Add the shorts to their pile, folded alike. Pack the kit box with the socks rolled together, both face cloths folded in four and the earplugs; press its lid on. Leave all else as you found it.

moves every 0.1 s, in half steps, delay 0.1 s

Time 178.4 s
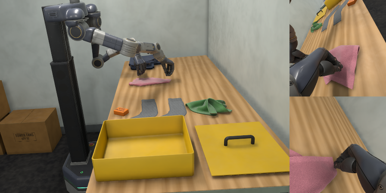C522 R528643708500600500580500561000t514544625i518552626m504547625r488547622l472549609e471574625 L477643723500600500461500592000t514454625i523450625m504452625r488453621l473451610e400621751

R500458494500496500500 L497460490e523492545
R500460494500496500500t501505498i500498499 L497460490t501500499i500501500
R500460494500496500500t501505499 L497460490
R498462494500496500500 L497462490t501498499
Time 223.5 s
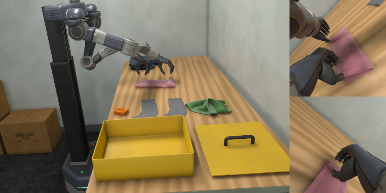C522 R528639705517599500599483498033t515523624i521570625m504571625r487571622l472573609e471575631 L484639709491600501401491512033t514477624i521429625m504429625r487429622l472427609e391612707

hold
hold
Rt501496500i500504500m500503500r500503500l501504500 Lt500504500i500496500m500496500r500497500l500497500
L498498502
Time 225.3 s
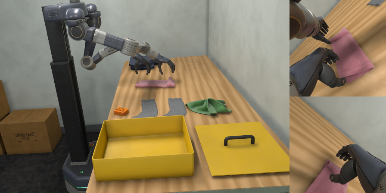C522 R528638705517599500599483498059t515510624i521584625m504584625r487585622l473587610e471575631 L484638710491600501401491512060t515491624i521416625m504416625r487415622l472413609e392612707

R516504497501506520500t500502500m501500500r501498500l500497500 L510512499500506494500t500492500i499505500m500502500r500507500l501507500
R520504499501506524500t500507500i500497500m500499500e507486522 L512514501500506494500t500495500i500506500m500505500r500505500l500505500
R516506499502506526500t500502500m500497500r500497500 L512514501498506492500t500496500i500505500m500509500r500505500l500505500
R516506497502508526500t500506500i500496500m500498500l500499500 L512512499498508492500t500496500i500505500m500505500r500505500l500505500
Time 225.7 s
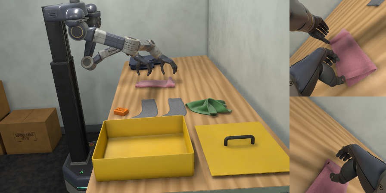C522 R531640705502600500600498495054t515514624i521582625m504583625r488583622l473584610e472573634 L487641710495600501401495516050t515485624i521421625m504419625r487421622l473419609e391613709

R516504497501508524500t500500501m500497500r500497500l500498500 L512512499500508492500t500492500i500505500m500507500r500505500l500505500
R518504497503506524500t500504500m500499500 L510512501500506494500t500496500r500505500l500505500
R516508497503506522500t500499500m500498500 L510514499498506494500t500496500i500504500m500505500r500505500l500504500
R508512500501504514500 L506520500t500497500i500504500m500504500l500503500
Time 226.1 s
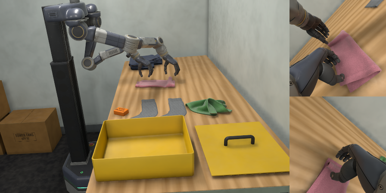C522 R535641704483599502598517490048t515516624i521579625m504580625r488580622l473582610e472572641 L490643710500600500402500521037t515479624i521427625m504427625r487427622l473426609e391615712

R498518500t500498500 L500526500t499500500i500499500m500499500
R496520500 L496526500t500494499i500502500m500501500
R496520498t500499500 L496526500t500498500m500501500
R496520498 L498526500t501495499
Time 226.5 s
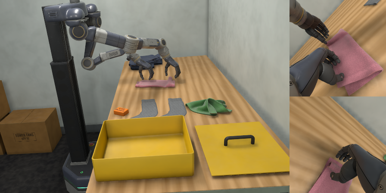C522 R535645705479598502597521488049t515515624i521579625m504579625r488580622l473582610e472573645 L491649709501600499402501522031t515475624i521429625m504429625r487430622l472428609e390616714

R496520498 L498526500t500501500
R488512501 L498516500t500495499i500502500m500501500
R478504503 Lt500502500i500499500m500499500r500501500l500501500
R474500502 Lt500497500i500501500m500501500r500505500l500505500
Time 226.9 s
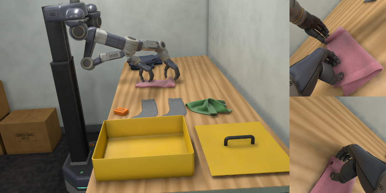C522 R533649705479598502597521488050t515514624i521579625m504579625r488580622l473582610e471575645 L491653709502600499402502522027t515473624i521431625m504431625r487430622l472428609e389616715

R474498502e503498486 Lt501492499i500504500m500502500
R474498502 Lt501489498i500506499m500503500
R476498501 Lt501492498m500503500r500502500l500502500
R474500504 Lt500497500m500503500r500503500l500503500
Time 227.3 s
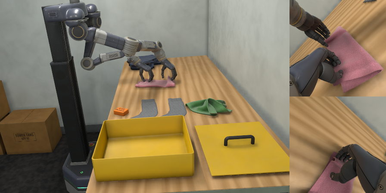C522 R528649705479598502597521488050t515514624i521579625m504579625r488580622l473582610e471575642 L491653710502600499402502522017t516466622i521434625m504433625r487435622l472433609e389616715

R474500504 Lt499502501i500501500m500502500
R476500501 Lt499503501m500501500l500502500
R476500501 Li500500501m500501500r500502500l500502500
R482502503 Lt500503501
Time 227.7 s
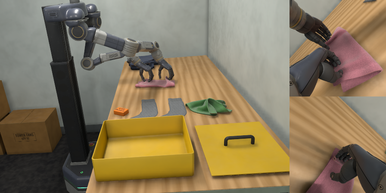C522 R523649706479598503597521488050t515514624i521579625m504579625r488580622l473582610e471577639 L491653709502600499402502522017t516467623i521435625m504434625r487437622l472436609e389616715

R490506501 Li500499500
R494506500 Lr500501500l500501500
R494504500
R496502500
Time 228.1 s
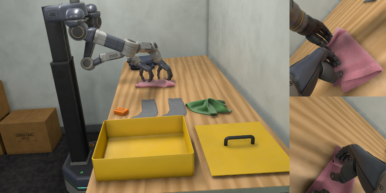C522 R521650706479598502597521488050t515514624i521579625m504579625r488580622l473582610e470578638 L491653710502600499402502522018t515468624i521435625m504434625r487439622l472437609e389616715

Lt500502500
hold
Li500500501
hold
R496502498
R492504498
R492504500i500500501
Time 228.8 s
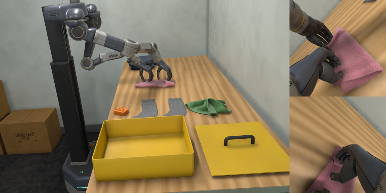C522 R520651706479598502597521488050t515514624i521579625m504579625r488580622l473582610e470578638 L491653710502600499402502522019t515469623i521436625m504434625r487439622l472438609e389616715

R494504500 L496504498i500499500
R498504500 L494504498500498500500
R502504500 L492504496500496500500
R506502500i500501500 L490502495
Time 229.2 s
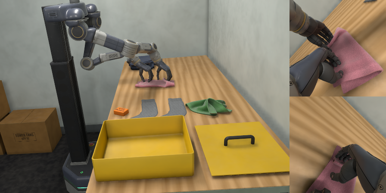C522 R520651706480598502597521488049t515514624i521578626m504579625r488580622l473582610e470578638 L490653709502600499402502521019t515469623i521435625m504434625r487439622l472438609e388616714

R508502500 L490502495500496502500t500502501
R510504499m499501500 L490504495500494502500
R508502500 L490504495
R510502497i500504500m500503501 L488504495500496500500
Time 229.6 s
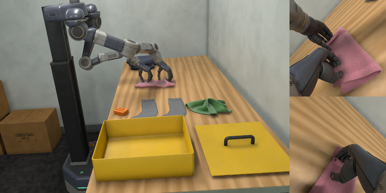C522 R522652706479598502597521488047t515514624i521576625m504578625r488579622l473582610e470578639 L489653709502600500402502518020t515469624i521434625m504434625r487439622l472438609e387614712

R510502497i500505500m500503501 L488504495500494502500
R512500497i500506500 L490504495500494502500
R512502497i500506500m500504501 L490504495500496502500
R512502497i500506500r499501500 L488504493500496502500
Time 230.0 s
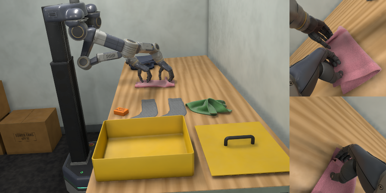C522 R524652706479598502597521488048t515514624i521578625m504578625r488579622l473582610e470578640 L488653708502600500401502514021t515469624i521433626m504433625r487439622l472438609e384613710

R512500497m500505501 L488504493500494502500
R512500497i501507501 L488504493500494502500
R512500497 L488502493500496502500
R512500497 L488502495500496502500
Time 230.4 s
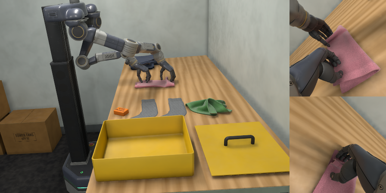C522 R527652705479598502597521488051t515514624i521580625m504580625r487580622l473582610e470578641 L486653707502600500401502510020t514469624i521433626m504433625r487439622l472438609e382611707

R510500497m501501500 L488504495500496500500
L490504497500496500500
R502500500
Rm500501501
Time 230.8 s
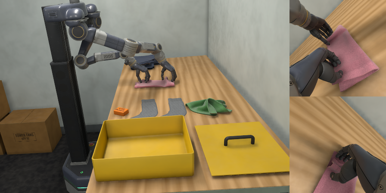C522 R528652705479598502597521488051t515514624i521580626m505580625r487580622l473582610e470578642 L485653706503600500400503508020t514468624i521433626m504434625r487439622l472438609e380609706

Ri500503500
hold
R500502500 Lt501504501i500501500m500501500r500498500l500498500
R502504500 L494502498t501506501i500499500m500498500r500494500l500493500
R502506500m499502500 Lt501508501i500497500m500496500r500490500l500490500
R502506498 L494502498m500497500r500493500l500493500
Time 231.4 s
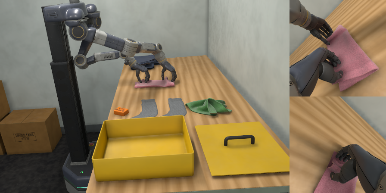C522 R529652705479598502597521488049t515514624i521578625m504578625r487580622l473582610e470578643 L484653706503600500400503507023t515470624i521432626m504432625r487435622l472433609e380609706

L492502496498498502500t500508500i500498499m500497500r500495500l500495500
R500506498i500506500 L490502495498496502500t500508500i500498499
Rm500504501 Lt500507500m500498500e495490486
Rm500505501 Lt501506501
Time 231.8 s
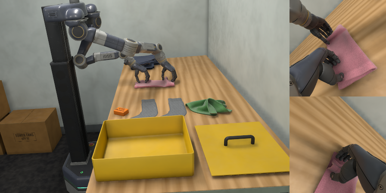C522 R529653705480598502597521488048t515514624i521578625m504578625r487580622l473582610e470578643 L483653706502600500400502506034t514477624i521428625m504428625r487429622l472427609e379608705

Ri501507500 Lt501502500i500499500r500502500l500502500
Lt501492499i500503500m500502500r500504500l500504500
Rm500506501 Lt501484497i500507499m500504499
Ri501507501 Lt502480495i500510498m500506498
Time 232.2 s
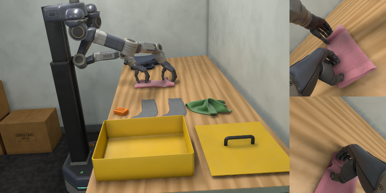C522 R529653705480598502597520488049t515514624i521578625m504578625r487580622l473582610e470578643 L483653706502600500400502506031t515475623i521428625m504428625r487431622l472429609e379607704

Lt501486497m500505499r500502500l501502500
Ri500507501 L498502500i500505499m500505499r500503500l501503500
Lt500499500m500504500r500503500l500503500
Rm500505501 Li500502500m500504500r500503500l500503500
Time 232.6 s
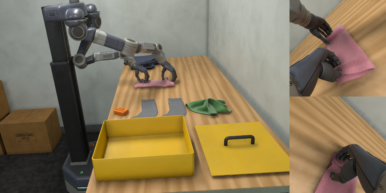C522 R529653705480598502597520488049t515514624i521579625m504579625r487580622l473582610e470578643 L483653705502600500400502506008t516458620i521437623m504433624r487434622l473432609e379607704

Lt500501501r500503500l500503500
Ri501507500 Lt499505502i500499501m500502500e500504506
Rm501505501 Lt499506502r500502500l500502500e499514524
Ri501508500 Lt499507502i500498501m500501500r500502500e500522540
Li500498501e500520538
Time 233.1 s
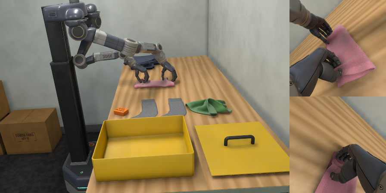C522 R529653705480598502597520488050t515514624i521579625m504579625r487580622l473582610e470578643 L483653705502600500400502506011t516462622i521437624m504434625r487437622l473436609e379609706

Lt500505502i500498501
Li500498501
Lm500501500l500501500
Ri500507501m499505502 Lr500501500
hold
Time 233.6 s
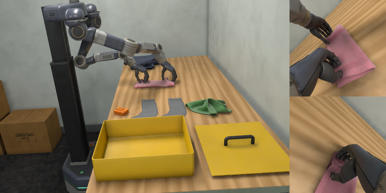C522 R529653705480598502597520488050t515514624i521579625m504580625r487580622l473582610e470578643 L483653705502600499400502506017t515467623i521436625m504434625r487439622l472437609e379611711

hold
R502508494i500507500m500504501 L500502498m500502500 B500500502
R501508488500502502500 L502502494 B499500504
R503506482500504502500e503498490 L503502488500502500500 B499500507
R505506476500504502500e503498486 L503502484500504500500t500502501l500501500 B499500510
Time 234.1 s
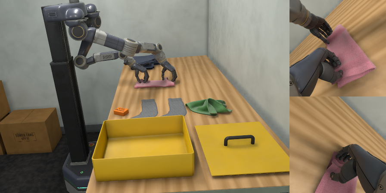C522 R529652705480598502597520489050t515514624i521579626m504579626r487580622l473582610e470578643 L483653705502600500400502505017t515467624i521436625m504434625r487439622l472438609e379611711

R506508470500506502500e501502484 L505502482500506500500 B498500513
R506508466500506500500 L507502478500506500500r500501500 B498500515
R506506462500508500500 L507502476500506500500i500499500m500502500 B498501517
R508506457500508502500m500505500 L508502471500508500500 B497501519
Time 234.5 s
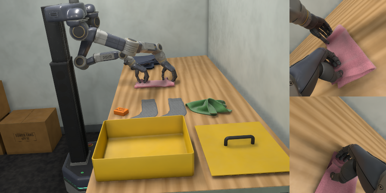C522 R529652705480598502597520489050t515514624i521579626m504579626r487580622l473582610e472577642 L483653705502600500400502505017t515467624i521436625m504434625r487440622l472438609e379612711

R509506455500508502500 L508504471500508502500r500501500 B497500521
R507506453500508502500 L508502471500508500500t500501500 B497500522
R509506451500508502500i501506500m500504501 L508502469500510500500 B497500522
R509506453500510502500e500500470 L508504469500510500500 B497501523
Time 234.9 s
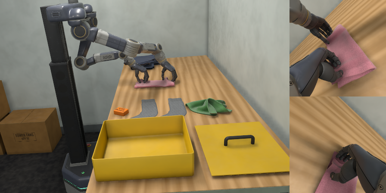C522 R529652705480598503597520489051t515514624i520580626m504580625r487580622l473582610e473578641 L483653705502600500400502505017t515467624i521436625m504434626r487441622l472439609e379613711

R509506453500510502500m500503501e500498470 L508504469500508500500 B497501523
R507506455500508502500 L510502471500508500500 B497500522
R508506459500508502500 L508502473500508500500 B497500520
R506506462500506502500i502506500 L506504474500508502500 B497500519
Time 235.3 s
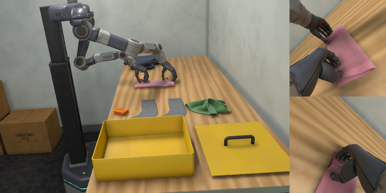C522 R529652705480598502597520489051t515514624i521580625m504580625r487580622l473582610e475578640 L483653706502600500400502505017t516467624i521436625m504434626r487441622l472439609e379613710

R506506466500506502500i502505500 L507502478500506502500 B498500517
R504506470500506502500 L505502480500506500500 B498500515
R503506476500504502500 L505504484 B498501513
R501506482500504500500m500502501 L503502488500504500500 B498501510
